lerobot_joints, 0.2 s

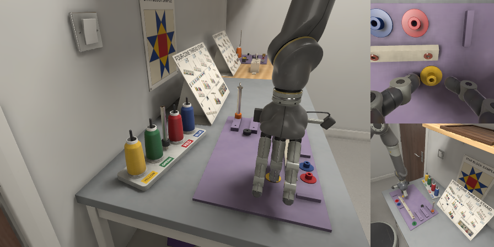R joints 19 48 17 124 -48 15 -56, 474 -7 41, 0 5 -100, 4 100 5, 36, tips 0 -31 176, 30 124 157, 0 29 178, -30 121 161. Torso joints 893. Base. Camera 511 503 404, 33 -83 -44, -94 -35 -4
{"j1.pos": 18.7, "j2.pos": 47.8, "j3.pos": 16.7, "j4.pos": 123.8, "j5.pos": -47.6, "j6.pos": 15.4, "j7.pos": -55.7, "grip.pos": 24, "thumb_x.pos": 0.0, "thumb_y.pos": -30.6, "thumb_z.pos": 175.7, "index_x.pos": 30.3, "index_y.pos": 124.4, "index_z.pos": 157.0, "middle_x.pos": 0.0, "middle_y.pos": 29.1, "middle_z.pos": 177.7, "ring_x.pos": -30.3, "ring_y.pos": 120.7, "ring_z.pos": 160.5, "t1.pos": 892.6, "forward.pos": 0.0, "left.pos": 0.0, "turn_left.pos": 0.0}

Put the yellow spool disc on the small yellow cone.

{"j1.pos": 18.0, "j2.pos": 48.5, "j3.pos": 15.9, "j4.pos": 123.6, "j5.pos": -47.7, "j6.pos": 14.6, "j7.pos": -55.1, "grip.pos": 19, "thumb_x.pos": 0.0, "thumb_y.pos": -25.6, "thumb_z.pos": 175.7, "index_x.pos": 30.3, "index_y.pos": 124.1, "index_z.pos": 157.3, "middle_x.pos": 0.0, "middle_y.pos": 25.1, "middle_z.pos": 177.7, "ring_x.pos": -30.3, "ring_y.pos": 125.5, "ring_z.pos": 156.0, "t1.pos": 892.6, "forward.pos": 0.0, "left.pos": 0.0, "turn_left.pos": 0.0}
